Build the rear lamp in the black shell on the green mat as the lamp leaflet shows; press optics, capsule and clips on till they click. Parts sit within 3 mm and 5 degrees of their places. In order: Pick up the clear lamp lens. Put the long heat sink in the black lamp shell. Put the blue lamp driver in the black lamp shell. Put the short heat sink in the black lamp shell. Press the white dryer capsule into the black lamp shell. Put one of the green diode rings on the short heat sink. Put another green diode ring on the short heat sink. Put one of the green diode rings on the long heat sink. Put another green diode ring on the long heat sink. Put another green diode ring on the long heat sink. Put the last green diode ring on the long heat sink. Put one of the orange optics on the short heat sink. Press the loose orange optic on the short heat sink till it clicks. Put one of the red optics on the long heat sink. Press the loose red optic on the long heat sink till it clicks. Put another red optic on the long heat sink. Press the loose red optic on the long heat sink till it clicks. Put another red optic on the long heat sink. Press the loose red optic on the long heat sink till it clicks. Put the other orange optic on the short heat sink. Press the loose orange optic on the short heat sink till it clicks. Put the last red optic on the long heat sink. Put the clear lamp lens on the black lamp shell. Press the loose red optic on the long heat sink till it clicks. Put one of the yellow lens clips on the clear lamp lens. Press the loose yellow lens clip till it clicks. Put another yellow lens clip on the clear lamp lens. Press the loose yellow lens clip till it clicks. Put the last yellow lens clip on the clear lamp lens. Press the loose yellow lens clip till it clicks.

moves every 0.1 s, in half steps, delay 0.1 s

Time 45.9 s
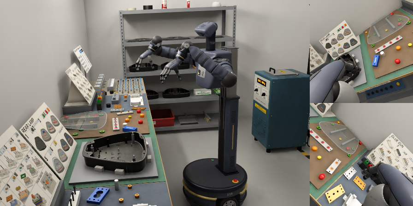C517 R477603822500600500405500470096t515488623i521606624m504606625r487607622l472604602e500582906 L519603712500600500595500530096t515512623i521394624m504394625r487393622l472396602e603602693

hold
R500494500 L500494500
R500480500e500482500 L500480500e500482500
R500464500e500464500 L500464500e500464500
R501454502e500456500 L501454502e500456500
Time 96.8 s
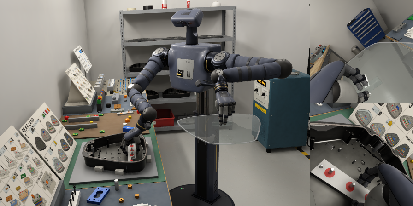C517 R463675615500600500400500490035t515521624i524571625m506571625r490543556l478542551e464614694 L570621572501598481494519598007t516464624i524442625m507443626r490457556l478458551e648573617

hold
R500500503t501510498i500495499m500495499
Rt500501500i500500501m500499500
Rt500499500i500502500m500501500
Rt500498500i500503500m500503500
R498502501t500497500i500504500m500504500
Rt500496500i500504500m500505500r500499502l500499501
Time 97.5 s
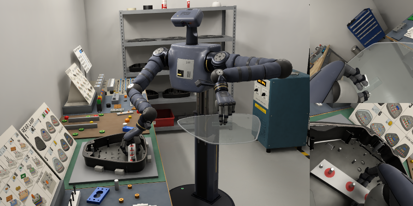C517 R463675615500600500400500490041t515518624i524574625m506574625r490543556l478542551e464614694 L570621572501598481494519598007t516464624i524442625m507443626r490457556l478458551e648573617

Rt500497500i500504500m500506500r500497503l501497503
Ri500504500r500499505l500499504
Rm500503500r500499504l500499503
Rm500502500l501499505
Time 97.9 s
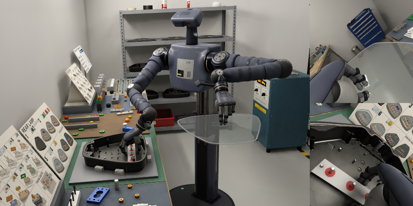C517 R463675615500600500400500490048t515515624i524578625m506579625r490541561l478540554e464614694 L570621572501598481494519598007t516464624i524442625m507443626r490457556l478458551e648573617

R500488500i500502500r500500502
R500468500r500500502l501500504
R500444500500502500500i500499500m500499500r500500502l500500502
R500426503500504500500m500498500r500500502
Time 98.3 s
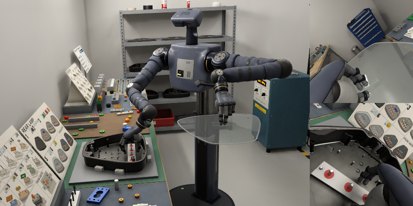C517 R463669614500600500400500491049t515515624i524579625m506580625r490541563l479539559e463612694 L570621572501598481494519598007t516464624i524442625m507443626r490457556l478458551e648573617

R497414508500506500500r500500502
R488408516500510500500r500500502e472462501
R473424536500512500500e461468516
R455450561502512499500e443474539
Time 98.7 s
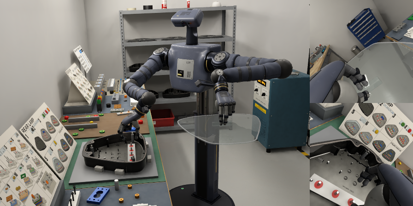C517 R460651618500600499400500497048t515515624i524578625m506578625r490541566l478539559e456606695 L570621572501598481494519598007t516464624i524442625m507443626r490457556l478458551e648573617

R442474577502510499500e429468556
R437490583500510500500e429468567
R439498585500512500500e441484572
R440500584502512499500e452498573
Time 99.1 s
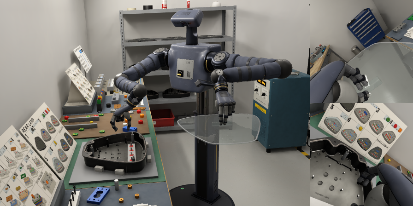C517 R447647635500600499400500506048t515515624i524578625m506578625r490541566l479539559e442600709 L570621572501598481494519598007t516464624i524442625m507443626r490457556l478458551e648573617

R442502582502512499500e458500576 L501498502
R440500581502512499500
R441500578500510500500
R447500573501508502500
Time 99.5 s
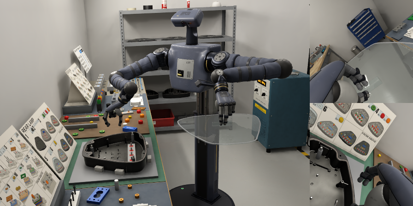C517 R434647652500600499401500514048t515515624i524578625m506578625r490541566l479539559e434600726 L570621572501598481494519598007t516464624i524442625m507443626r490457556l478458551e648573617

R456500562501508502500
R467498547500506500500
R478500530500504500500
R491500514
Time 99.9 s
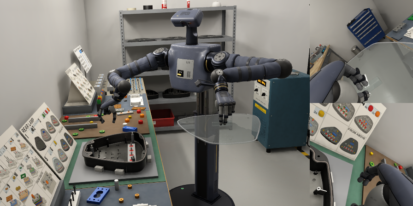C517 R426647663500600499402500518048t515515624i524578625m506578625r490541566l479539559e431600736 L570621572501598481494519598007t516464624i524442625m507443626r490457556l478458551e648573617

hold
hold
hold
L500502503
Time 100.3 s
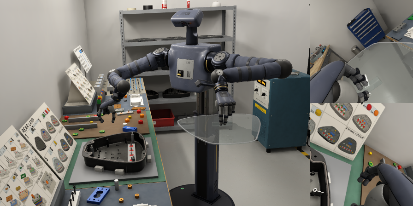C517 R426647663500600500402500518048t515515624i524578625m506578625r490541566l479539559e431600737 L570621572501598481494519598007t516464624i524442625m507443626r490457556l478458551e648573617

Re496500498 L500510503e500514500
Re496504498 L500514503e500522500
L500510500e500518500
hold
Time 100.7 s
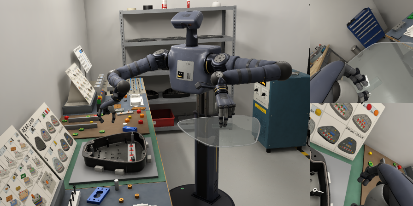C517 R426647663500600500402500519048t515515624i524578625m506578625r490541566l479539559e430601736 L570624572501598481494519598007t516464624i524442625m507443626r490457556l478458551e648577617

hold
R495500504t500501500i500499500
R479500513500490500500t500504500i500498500m500499500
R460500524500480500500t500509499i500495499m500496499r500500498l500501498
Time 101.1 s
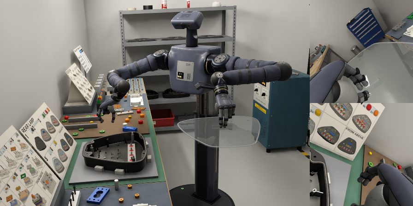C517 R424647664500600500401500516046t515516624i524577626m506578625r490541566l479539559e429600738 L570624572501598481494519598007t516464624i524442625m507443626r490457556l478458551e648577617

R441500535500470500500t500503500i500498500m500498500r500499500l500501500
R432500543499464498500t500498500i500501500m500500501
R434500552499462498500l501500501
R446500557500462500500m500501500r500500501
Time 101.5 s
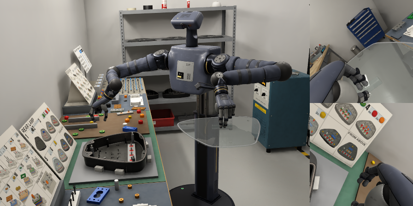C517 R409648674500600500401500487044t515518624i524576625m506577626r490540566l479539559e427597756 L570624572501598481494519598007t516464624i524442625m507443626r490457556l478458551e648577617

R489500560500462500500
R534500558500462500500e511476586
R563502548498462501500
R577502539500462500500
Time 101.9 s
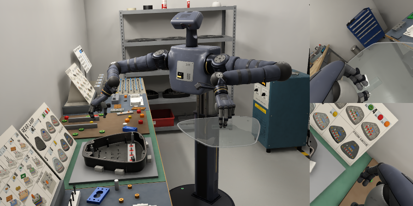C517 R415648684500600500407500463044t515517624i524576625m506577625r490540566l479539560e429592774 L570624572501598481494519598007t516464624i524442625m507443626r490457556l478458551e648577617

R580502534502462499500
R578502533499464498500
R578502533499464498500
R580504534502462499500
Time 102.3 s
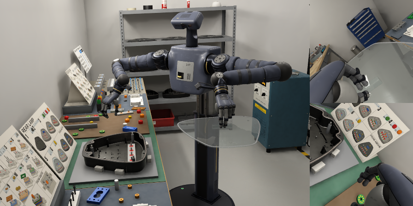C517 R434648692500600500423500436044t515517624i524576625m506577625r490540566l479539560e433590786 L570624572501598481494519598007t516464624i524442625m507443626r490457556l478458551e648577617

R578508533502462499500
R574514531499462498500
R566532527499462498500
R554548522500464500500
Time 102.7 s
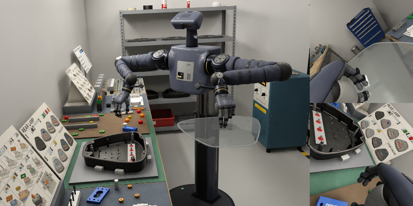C517 R448652698500600500442500419044t515517624i524576625m506577625r490540566l479539560e437588794 L570624572501598481494519598007t516464624i524442625m507443626r490457556l478458551e648577617

R534552515500470500500
R515546508500478500500
R503528503502488499500
hold
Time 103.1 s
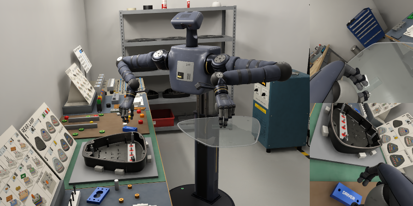C517 R453661700500600501457501410044t515517624i524576625m506577625r490540566l479539560e438589795 L570624572501598481494519598007t516464624i524442625m507443626r490457556l478458551e648577617

hold
R500500503
R500504503
R500520500497500500500
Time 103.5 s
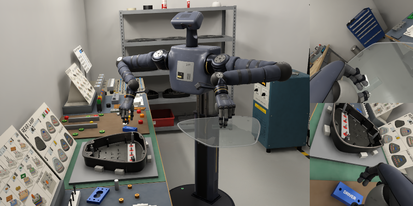C517 R453662700500600501457501410044t515517624i524576625m506577625r490540566l479539560e438589795 L570624572501598481494519598007t516464624i524442625m507443626r490457556l478458551e648577617

R502536499
R500546500
R500548500e494516487
R501540502e494512487
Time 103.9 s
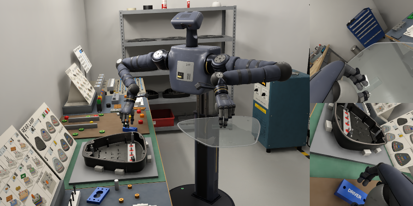C517 R453672700500600500457500410044t515517624i524576625m506577625r490540566l479539560e437593793 L570624572501598481494519598007t516464624i524442625m507443626r490457556l478458551e648577617

R500528500
R501516502
hold
hold
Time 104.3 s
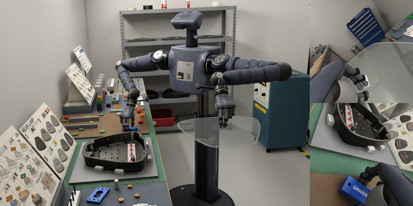C517 R453675700500600500457500410044t515517624i524576625m506577625r490540566l479539560e437594792 L570624572501598481494519598007t516464624i524442625m507443626r490457556l478458551e648577617

R498498501
Rt500504500i500496500m500496500
Rt500505500i500495500m500495500
Ri500495500m500495500
Rt500504500i500495500m500495500
Ri500495500m500495500
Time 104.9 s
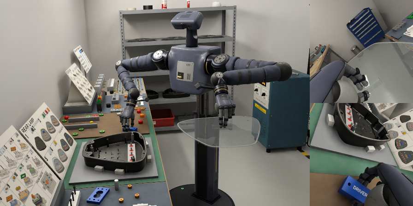C517 R453675700500600500457500410034t515522624i524570626m506570625r490540566l479539560e437594792 L570624572501598481494519598007t516464624i524442625m507443626r490457556l478458551e648577617

Rt500499500i500499500m500499500
Rt500506499i499498499m500498499r500501499l500500499
Rt501514497i499495498m500496498r500500497l500500497
R501496502t501517496i499493498m500493497
R500480500r500500497l501500497
R499458498t501516497i499491499m500492498r500500497
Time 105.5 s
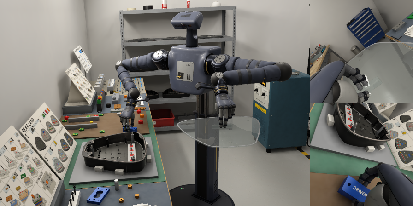C517 R453674700500600500457500410031t516524624i523570625m506570625r490540563l479539557e437593792 L570624572501598481494519598007t516464624i524442625m507443626r490457556l478458551e648577617

R498438494501500502500r500500497l500500498
R497426484502504499500r500500497l500500498 Lt500480492i499508497
R489428462500516500500t501516496r500500497l500500498
R480440438500530500500
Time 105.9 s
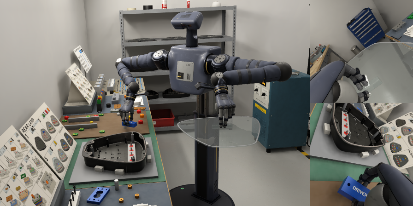C517 R452660697500600500454500411031t515524624i523569626m507570625r491540560l479540554e436590791 L570624572501598481494519598007t516464624i525442625m507443626r490457556l478458551e648577617

R477460419500534500500r500501498l500501498
R474478409500536500500e465534390
R473490407500536500500e474532382
R474496409501536502500r499501499l500501499e483530383
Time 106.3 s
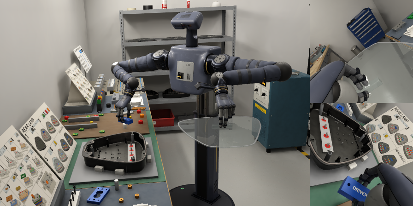C517 R447653679501600500433501426031t515524624i523570626m507570625r491541558l479541552e429597768 L570624572501598481494519598007t516464624i525442625m507442626r490457556l478458551e648577617

R474498409501536502500
R474498406498536501500
R474500406498536501500r500501499
R474500409500534500500 Lt502481492m498511494
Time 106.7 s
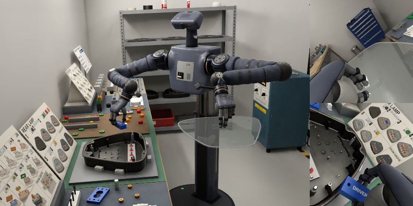C517 R441653659501600500416501446031t515524624i523570626m507570625r490541557l478541551e430603744 L570624572501598481494519598007t516464624i525442625m507442626r490457556l478458551e648577617

R474498409498534501500e522506394
R473498407498536501500e529500393
R473498407498536501500e537498393
R473500407498534501500e546498397 Lm500509495
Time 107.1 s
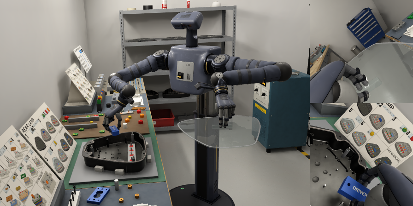C517 R436653639501600500404501471031t515524624i523570626m507570625r490542556l478541551e436604721 L570624572501598481494519598007t516464624i525442625m505443625r490457556l478458551e648577617

R472510410500530503500e553494399
R473520414500524503500
R478534429498514501500
R485548449
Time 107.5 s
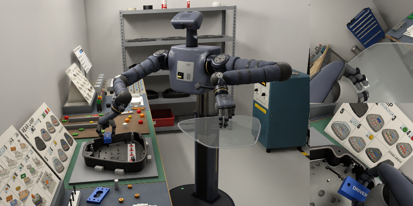C517 R430657618501600501400501492031t515524624i523570626m507570625r490542556l478541551e448604701 L570624572501598481494519598007t516464624i525442625m506442625r490457556l478458551e648577617

R489550472
R492544491
R496526501
hold
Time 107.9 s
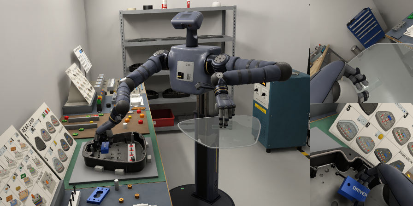C517 R429666614501600501400501492031t515524624i523570626m507570625r490542556l478541551e454607696 L570624572501598481494519598007t516464624i525442625m506442625r490457556l478458551e648577617

hold
R498506501494498502500
R496514501491498502500
R497516503493498501500
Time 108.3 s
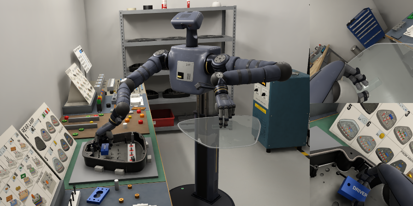C517 R429667614499600498400499491031t515524624i523570626m507570625r490542556l478541551e453608698 L570624572501598481494519598007t516464624i525442625m506442625r490457556l478458551e648577617

R498512501
R500512503
R501512502
R500512500 Lt502481493i497509496
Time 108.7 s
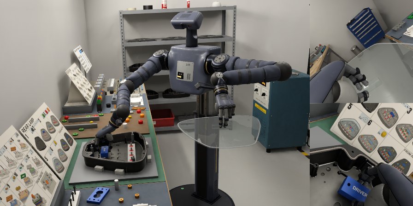C517 R428670613499600495400499490031t515524624i523570626m507570625r490542556l478541551e453609699 L570624572501598481494519598007t516464624i525442625m506442625r490457556l478458551e648577617

R498514501
R500514503
R498510501
R498504501
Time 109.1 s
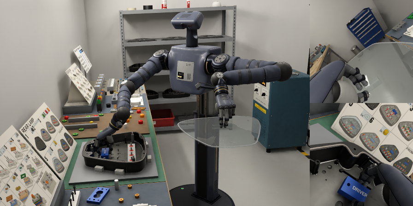C517 R428673613499600496400499490031t516523624i523569626m507570625r490542556l478541551e454610698 L570624572501598481494519598007t516464624i524442625m506443625r490457556l478458551e648577617

hold
hold
hold
Rt501508498i500496499m499497499
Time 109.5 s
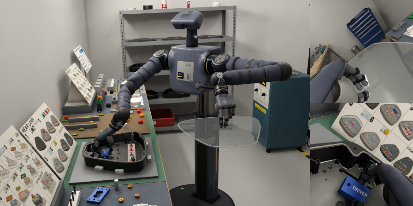C517 R428673614499600495400499490031t516523624i523569626m507569625r490542556l478541551e454611698 L570624572501598481494519598007t516464624i524442625m506442625r490457556l478458551e648577617

Rt500501500i500500501m500499500
Rt500499500i500502500m500502500
Rt500498500i500503500m500503500
Rt500497500i500504499m500504500
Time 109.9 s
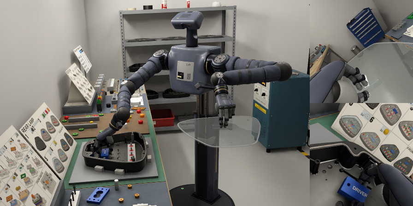C517 R428673614499600496400499490035t516521624i523571626m506571625r490542556l478541551e454611698 L570624572501598481494519598007t516464624i524442625m506442625r490457556l478458551e648577617

Rt500496500i500504500m500504500
Rt500498500
Ri500504500
R498488501
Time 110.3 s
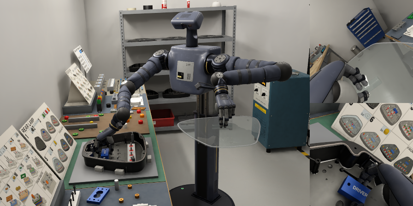C517 R428673614499600496400499490041t516518624i523573626m506575625r490542556l478541551e454611698 L570624572501598481494519598007t516464624i524442625m506442625r490457556l478458551e648577617

R498468501
R500442500r500499502l500499501e481472503
R501424502502504499500r500499504l501497503e482462497
R498414513502508499500i500499500l501498505e477462507 Lt501481493i498510497
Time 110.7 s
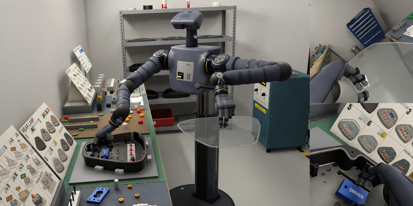C517 R428663614499600496400499492043t516518624i523577625m506575625r490541558l478540552e451606699 L570624572501598481494519598007t516464624i524442625m506442625r490457556l478458551e648577617

R495414531500508500500r500499506e466468522
R488430556500510500500e456478544
R483458581499510498500r500500504l500500502e449492566
R479482598500510500500r500500502
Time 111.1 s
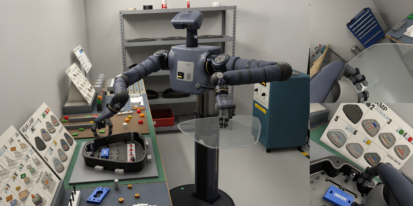C517 R427648622499600495400499498042t516518624i523576625m506575625r490540564l479539556e442601708 L570624572501598481494519598007t515464624i524442626m506442625r490457556l478458551e648577617

R477496605502510499500r500500502l500500502
R477500605502510499500
R478502603502510499500l500500502
R478502603502510499500e471500589
